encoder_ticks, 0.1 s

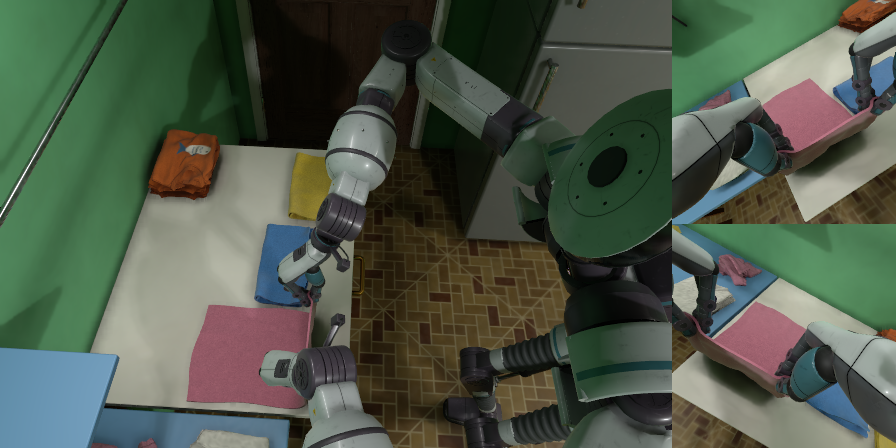R joints 128 50 -110 128 61 -62 86, 604 -77 917, -20 16 -97, 98 9 -19, 0, tips 20 46 153, 31 61 155, 6 61 153. L joints 108 56 -86 128 61 -71 73, 606 112 921, -21 -15 -96, -97 11 20, 0, tips 20 -46 154, 32 -63 155, 7 -62 153. Torso joints 417. Base. Camera 519 466 1963, 3 -59 -81, -100 -7 1
3499,2612,801,3501,2743,1344,3024,0,20,46,153,31,61,155,6,61,153,3276,2684,1066,3499,2746,1238,2875,0,20,-46,154,32,-63,155,7,-62,153,417,0,0,2048

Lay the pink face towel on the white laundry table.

3505,2598,791,3457,2787,1365,2988,0,24,75,142,28,42,146,7,54,150,3279,2669,1063,3457,2775,1245,2851,0,25,-77,142,28,-42,147,7,-55,150,414,0,0,2048
